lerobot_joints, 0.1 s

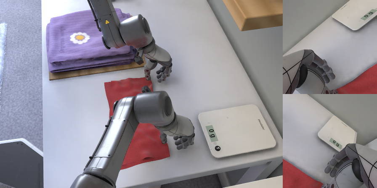R joints 60 41 -72 92 43 -69 71, 742 -142 49, -19 0 -98, 98 -2 -19, 24, tips 15 31 135, 25 71 136, 6 71 135, -11 71 131. L joints 90 38 -118 92 56 -42 95, 744 113 48, -19 1 -98, -98 2 19, 24, tips 15 -31 134, 25 -71 136, 6 -71 136, -11 -71 131. Torso joints 697. Base. Camera 559 -537 868, 12 58 -81, 98 -19 2
{"right_j1.pos": 60.0, "right_j2.pos": 40.5, "right_j3.pos": -72.0, "right_j4.pos": 91.9, "right_j5.pos": 43.5, "right_j6.pos": -69.3, "right_j7.pos": 70.9, "right_grip.pos": 23, "right_thumb_x.pos": 15.2, "right_thumb_y.pos": 30.6, "right_thumb_z.pos": 134.6, "right_index_x.pos": 24.8, "right_index_y.pos": 70.6, "right_index_z.pos": 135.5, "right_middle_x.pos": 6.4, "right_middle_y.pos": 70.9, "right_middle_z.pos": 135.5, "right_ring_x.pos": -11.3, "right_ring_y.pos": 70.8, "right_ring_z.pos": 131.3, "left_j1.pos": 89.7, "left_j2.pos": 38.2, "left_j3.pos": -117.6, "left_j4.pos": 91.5, "left_j5.pos": 56.4, "left_j6.pos": -41.5, "left_j7.pos": 94.8, "left_grip.pos": 23, "left_thumb_x.pos": 15.3, "left_thumb_y.pos": -30.6, "left_thumb_z.pos": 134.2, "left_index_x.pos": 24.8, "left_index_y.pos": -70.5, "left_index_z.pos": 135.6, "left_middle_x.pos": 6.2, "left_middle_y.pos": -71.0, "left_middle_z.pos": 135.6, "left_ring_x.pos": -11.3, "left_ring_y.pos": -71.4, "left_ring_z.pos": 131.0, "t1.pos": 696.9, "forward.pos": 0.0, "left.pos": 0.0, "turn_left.pos": 0.0}

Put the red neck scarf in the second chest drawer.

{"right_j1.pos": 60.0, "right_j2.pos": 40.7, "right_j3.pos": -71.9, "right_j4.pos": 92.0, "right_j5.pos": 43.6, "right_j6.pos": -69.4, "right_j7.pos": 70.8, "right_grip.pos": 23, "right_thumb_x.pos": 14.9, "right_thumb_y.pos": 29.8, "right_thumb_z.pos": 134.8, "right_index_x.pos": 25.0, "right_index_y.pos": 71.3, "right_index_z.pos": 135.6, "right_middle_x.pos": 6.4, "right_middle_y.pos": 70.8, "right_middle_z.pos": 135.5, "right_ring_x.pos": -11.3, "right_ring_y.pos": 71.2, "right_ring_z.pos": 131.8, "left_j1.pos": 90.3, "left_j2.pos": 38.1, "left_j3.pos": -118.1, "left_j4.pos": 91.6, "left_j5.pos": 56.9, "left_j6.pos": -41.3, "left_j7.pos": 94.9, "left_grip.pos": 23, "left_thumb_x.pos": 15.1, "left_thumb_y.pos": -30.4, "left_thumb_z.pos": 134.3, "left_index_x.pos": 24.8, "left_index_y.pos": -70.8, "left_index_z.pos": 135.8, "left_middle_x.pos": 6.1, "left_middle_y.pos": -71.7, "left_middle_z.pos": 135.7, "left_ring_x.pos": -11.3, "left_ring_y.pos": -71.5, "left_ring_z.pos": 131.0, "t1.pos": 695.6, "forward.pos": 0.0, "left.pos": 0.0, "turn_left.pos": 0.0}
